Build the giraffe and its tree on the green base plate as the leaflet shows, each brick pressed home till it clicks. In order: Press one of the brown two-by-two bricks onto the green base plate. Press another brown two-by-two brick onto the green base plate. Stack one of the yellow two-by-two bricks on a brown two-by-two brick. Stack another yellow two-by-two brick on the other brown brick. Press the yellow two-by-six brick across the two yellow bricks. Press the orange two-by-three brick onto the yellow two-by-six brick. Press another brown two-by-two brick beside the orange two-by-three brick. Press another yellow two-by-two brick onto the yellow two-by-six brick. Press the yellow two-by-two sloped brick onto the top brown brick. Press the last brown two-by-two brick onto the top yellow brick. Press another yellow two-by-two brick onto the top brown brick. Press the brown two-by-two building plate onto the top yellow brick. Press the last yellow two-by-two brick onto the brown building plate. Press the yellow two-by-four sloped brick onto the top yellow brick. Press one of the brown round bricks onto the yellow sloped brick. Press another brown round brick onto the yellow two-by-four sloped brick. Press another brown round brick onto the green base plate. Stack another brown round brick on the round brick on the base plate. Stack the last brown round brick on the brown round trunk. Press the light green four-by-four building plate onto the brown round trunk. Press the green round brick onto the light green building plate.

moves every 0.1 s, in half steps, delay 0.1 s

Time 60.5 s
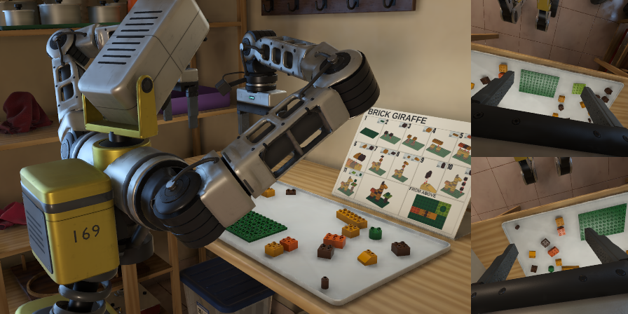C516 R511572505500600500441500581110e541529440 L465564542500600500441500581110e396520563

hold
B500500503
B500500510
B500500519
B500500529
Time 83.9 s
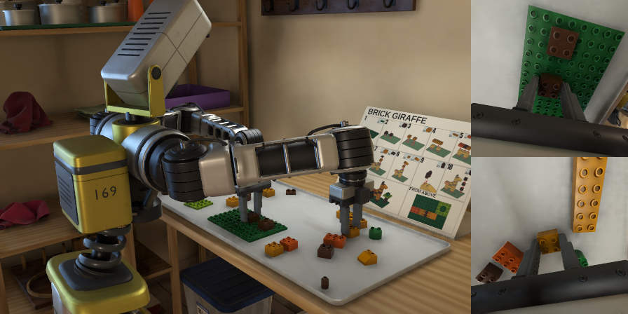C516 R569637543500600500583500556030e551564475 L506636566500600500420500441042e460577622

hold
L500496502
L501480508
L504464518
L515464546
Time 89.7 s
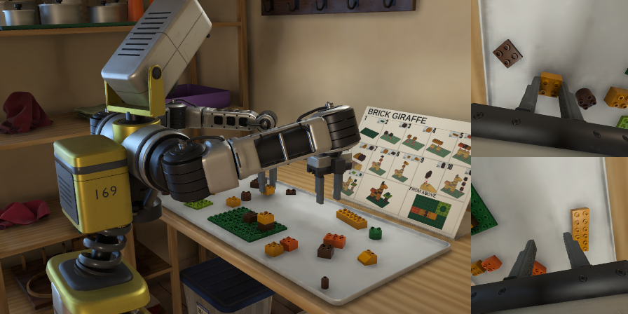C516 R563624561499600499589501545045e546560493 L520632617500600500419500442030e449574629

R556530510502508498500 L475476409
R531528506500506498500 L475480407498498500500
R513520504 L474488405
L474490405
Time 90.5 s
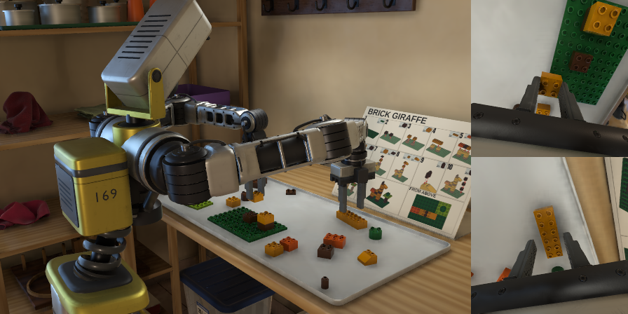C516 R573630563500600500591500540045e545566497 L508626574500600500419500441030e456571625

L487510447
L492518471
L496516488
hold
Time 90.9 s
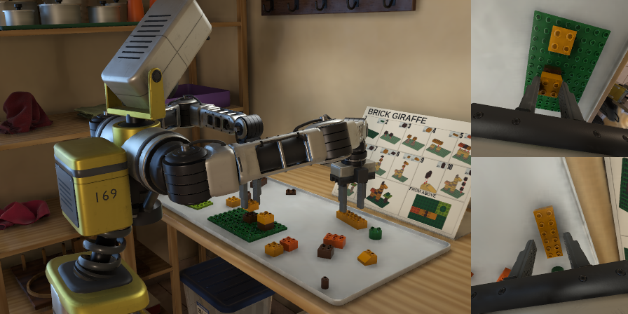C516 R573630563500600500591500540045e545565497 L506628566500600500419500441030e460572622

L500500500500498500500
hold
L500500500500500500500
R500502500
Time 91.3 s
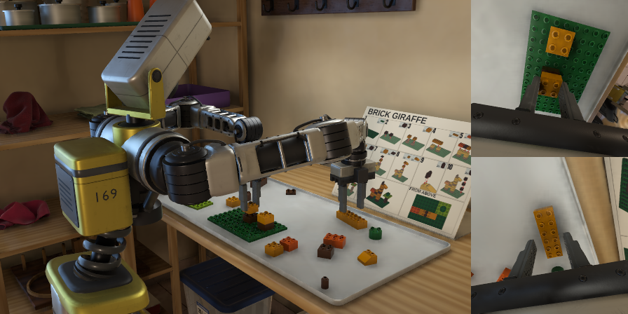C516 R573630563500600500591500540045e545565497 L506628566500600500420500441030e460572622

R500514500 L502504502
R500528502 L502506502
R500530502 L502508502
R500524500 L500510500
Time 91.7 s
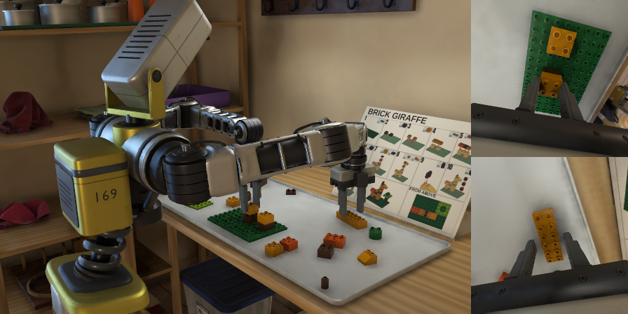C516 R573635563500600500591500540045e545568498 L506630567500600500419500441030e460573622

R500516500 L500514500
R500510500500500500460 L500520500
R502508500500500500460 L500522500
R502506500500500500460
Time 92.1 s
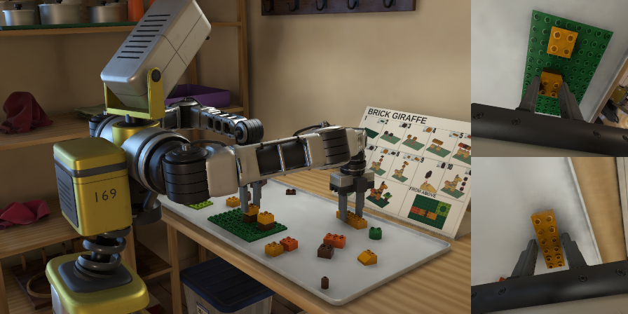C516 R573637563501600500591499540030e545569498 L506630567500600500419500441030e460573622

hold
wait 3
L500508500
L500496500
L500494498
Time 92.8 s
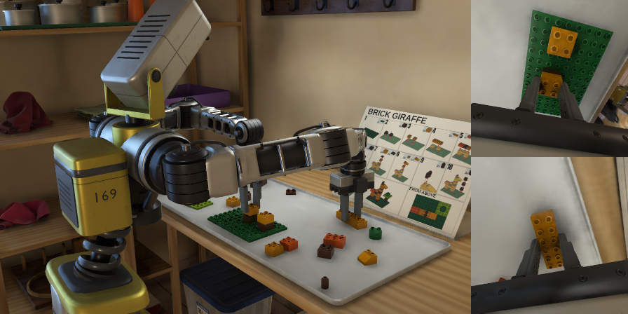C516 R573637563500600500591500540030e545569498 L506630566500600500419500441030e460573622

hold
L500500500
L500502502
L500506502
L500508500
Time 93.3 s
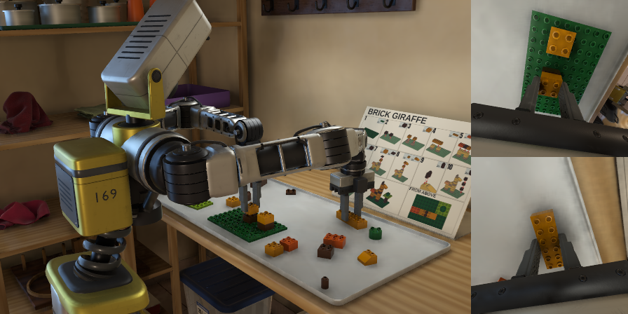C516 R573637563500600500591500540030e545569498 L506629566500600500419500441030e460573622

L500514500
L500518500
L500518500500500500500
L500514500
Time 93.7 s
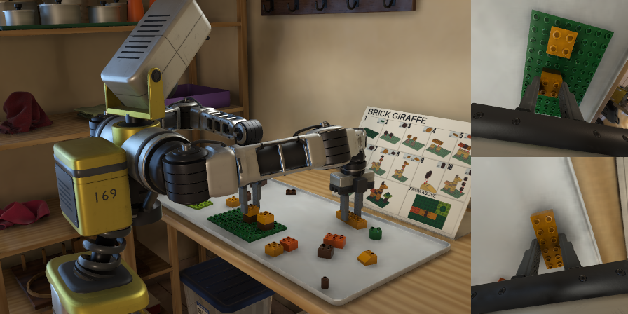C516 R573637563500600500591500540030e545569498 L506631566500600500419500441030e460574622

hold
hold
L500508500
L500502500500500500512
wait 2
L500500500
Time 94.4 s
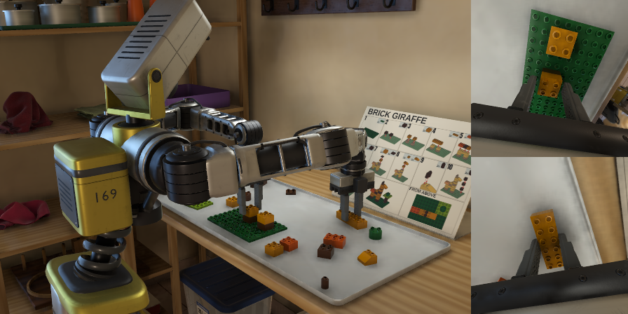C516 R573637563500600500591500540030e545569498 L506631566500600500419500441042e460574622

L500496502
L497482508
R500502500 L491468519500498502500
R494486501 L477470550500490502500
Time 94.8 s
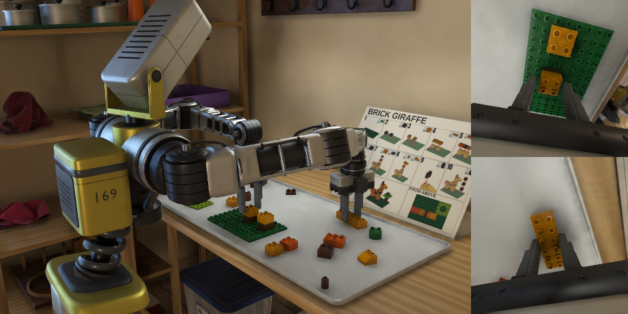C516 R573637563500600500591500540030e545569498 L505628568500600500420500441042e458572623

R484468498 L463482578500480500500
R453458498500496500500 L454492591500474500500
R425464496500492500500 L454496591500474500500
R410472494500492500500 L456500591500476500500
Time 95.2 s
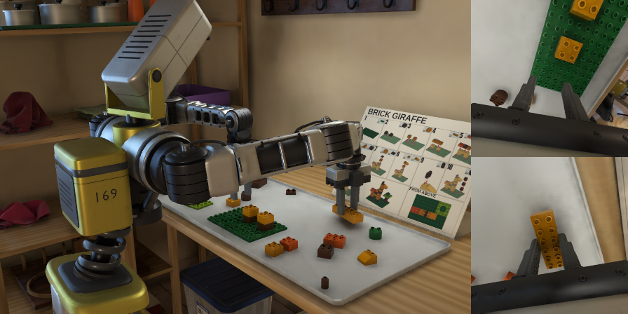C516 R564629563501600500590499543030e546563493 L496624587500600500431500427042e440571632

R406476495500492502500 L456502591500474500503
R406480495500492502500 L454504591500474502500
R406482493498492502500 L454504591500476502500e414496508
R406484493498490502500 L456506591500476500500
